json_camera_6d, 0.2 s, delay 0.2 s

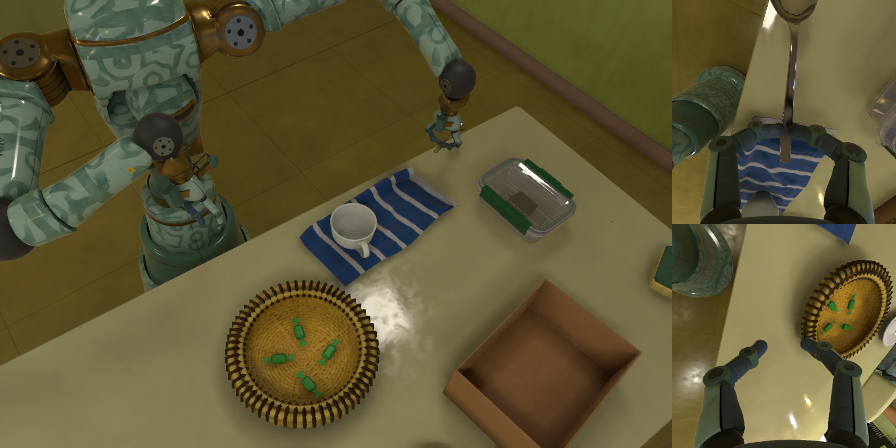R -204 -2 900, 26 69 67, 83 19 -52, 26, tips 0 -19 96, 0 18 96. L 216 -161 1158, -3 59 81, 81 49 -33, 2, tips 0 8 85, 0 -5 84. Camera 902, 4 -59 -81
{"right": {"position": [-0.204, -0.002, 0.900], "rotation": [0.490, -0.693, 0.529, 0.833, 0.192, -0.519], "gripper": 0.026, "thumb": [0.000, -0.019, 0.096], "index": [0.000, 0.018, 0.096]}, "left": {"position": [0.216, -0.161, 1.158], "rotation": [0.585, -0.642, 0.495, 0.811, 0.487, -0.326], "gripper": 0.002, "thumb": [0.000, 0.008, 0.085], "index": [0.000, -0.005, 0.084]}}

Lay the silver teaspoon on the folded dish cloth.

{"right": {"position": [-0.204, -0.002, 0.899], "rotation": [0.489, -0.693, 0.529, 0.833, 0.192, -0.519], "gripper": 0.026, "thumb": [0.000, -0.019, 0.096], "index": [0.000, 0.018, 0.096]}, "left": {"position": [0.200, -0.145, 1.146], "rotation": [0.608, -0.628, 0.486, 0.793, 0.506, -0.338], "gripper": 0.000, "thumb": [0.000, 0.004, 0.082], "index": [0.000, -0.001, 0.082]}}
